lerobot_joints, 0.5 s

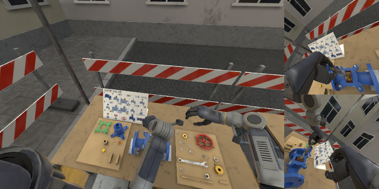R joints 70 40 -64 89 95 -79 -66, 476 -201 1124, 17 42 -89, 34 82 46, 40, tips 15 19 125, 21 74 126, 4 75 125, -12 75 122, -27 77 109. L joints 85 -35 -111 98 -59 -81 41, 428 6 1053, 0 0 -100, -90 -43 0, 3, tips 18 -33 124, 18 -58 125, 6 -45 63, -10 -43 56, -22 -42 51. Torso joints 776. Base. Camera 114 11 1641, 70 12 -70, 17 -99 0
{"right_j1.pos": 69.8, "right_j2.pos": 40.0, "right_j3.pos": -63.6, "right_j4.pos": 88.9, "right_j5.pos": 95.5, "right_j6.pos": -78.7, "right_j7.pos": -66.3, "right_grip.pos": 42, "right_thumb_x.pos": 15.2, "right_thumb_y.pos": 19.0, "right_thumb_z.pos": 124.5, "right_index_x.pos": 21.0, "right_index_y.pos": 74.2, "right_index_z.pos": 125.6, "right_middle_x.pos": 4.1, "right_middle_y.pos": 74.8, "right_middle_z.pos": 125.4, "right_ring_x.pos": -12.4, "right_ring_y.pos": 75.2, "right_ring_z.pos": 121.8, "right_little_x.pos": -27.5, "right_little_y.pos": 76.8, "right_little_z.pos": 109.0, "left_j1.pos": 85.2, "left_j2.pos": -35.2, "left_j3.pos": -111.1, "left_j4.pos": 98.4, "left_j5.pos": -59.2, "left_j6.pos": -80.7, "left_j7.pos": 40.7, "left_grip.pos": 4, "left_thumb_x.pos": 18.4, "left_thumb_y.pos": -33.3, "left_thumb_z.pos": 124.1, "left_index_x.pos": 18.4, "left_index_y.pos": -58.1, "left_index_z.pos": 125.1, "left_middle_x.pos": 6.4, "left_middle_y.pos": -45.2, "left_middle_z.pos": 62.6, "left_ring_x.pos": -10.2, "left_ring_y.pos": -43.1, "left_ring_z.pos": 56.2, "left_little_x.pos": -21.8, "left_little_y.pos": -41.8, "left_little_z.pos": 50.5, "t1.pos": 776.3, "forward.pos": 0.0, "left.pos": 0.0, "turn_left.pos": 0.0}

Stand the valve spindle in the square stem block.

{"right_j1.pos": 69.9, "right_j2.pos": 39.9, "right_j3.pos": -63.7, "right_j4.pos": 88.9, "right_j5.pos": 95.4, "right_j6.pos": -78.7, "right_j7.pos": -66.4, "right_grip.pos": 42, "right_thumb_x.pos": 15.1, "right_thumb_y.pos": 18.7, "right_thumb_z.pos": 124.8, "right_index_x.pos": 21.0, "right_index_y.pos": 74.1, "right_index_z.pos": 125.7, "right_middle_x.pos": 4.0, "right_middle_y.pos": 74.5, "right_middle_z.pos": 124.9, "right_ring_x.pos": -12.5, "right_ring_y.pos": 75.3, "right_ring_z.pos": 121.7, "right_little_x.pos": -27.5, "right_little_y.pos": 77.0, "right_little_z.pos": 108.8, "left_j1.pos": 85.3, "left_j2.pos": -35.5, "left_j3.pos": -111.3, "left_j4.pos": 98.5, "left_j5.pos": -59.3, "left_j6.pos": -80.8, "left_j7.pos": 40.4, "left_grip.pos": 0, "left_thumb_x.pos": 20.7, "left_thumb_y.pos": -51.3, "left_thumb_z.pos": 117.9, "left_index_x.pos": 19.2, "left_index_y.pos": -40.1, "left_index_z.pos": 117.7, "left_middle_x.pos": 6.4, "left_middle_y.pos": -45.2, "left_middle_z.pos": 62.5, "left_ring_x.pos": -10.6, "left_ring_y.pos": -42.6, "left_ring_z.pos": 55.8, "left_little_x.pos": -21.4, "left_little_y.pos": -41.8, "left_little_z.pos": 50.5, "t1.pos": 776.6, "forward.pos": -0.1, "left.pos": -0.1, "turn_left.pos": 0.0}
